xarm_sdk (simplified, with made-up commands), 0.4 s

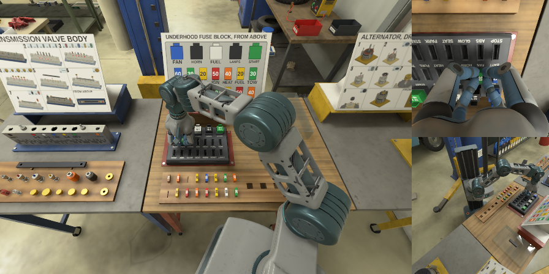R 323 485 69, 0 2 -100, 27 96 1, 12, tips 0 -15 156, 16 0 156, 0 16 155, -15 0 156. Base. Head 29 54. Camera 3 197 676, 51 28 -81, 48 -88 0
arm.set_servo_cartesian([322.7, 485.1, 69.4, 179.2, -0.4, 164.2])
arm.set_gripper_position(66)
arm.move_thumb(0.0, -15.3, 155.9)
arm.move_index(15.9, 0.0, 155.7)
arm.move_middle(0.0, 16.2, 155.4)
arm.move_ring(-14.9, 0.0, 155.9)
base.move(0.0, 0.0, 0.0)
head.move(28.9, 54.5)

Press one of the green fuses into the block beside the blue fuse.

arm.set_servo_cartesian([322.8, 485.2, 65.0, 179.6, -0.4, 164.2])
arm.set_gripper_position(0)
arm.move_thumb(0.0, -12.1, 154.7)
arm.move_index(10.4, 0.0, 153.2)
arm.move_middle(0.0, 11.7, 153.5)
arm.move_ring(-9.9, 0.0, 153.8)
